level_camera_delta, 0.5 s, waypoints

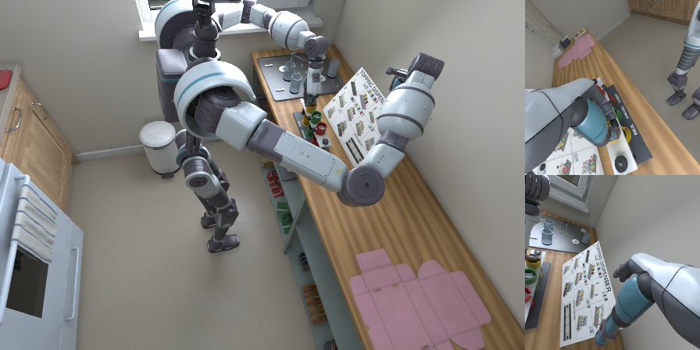R 576 783 927, 1 100 0, 34 0 94, 119, tips 21 -14 152, 30 130 154, 6 130 155. L 286 988 1118, -3 99 17, -21 -17 96, 6, tips 22 -39 153, 25 -74 155, 9 -56 78. Base. Camera 2012, 6 83 56, 100 -7 0

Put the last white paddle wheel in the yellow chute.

R500500500t500500500i500500500 L498527500500499499494t503483495i502515494m500500500 B500500500
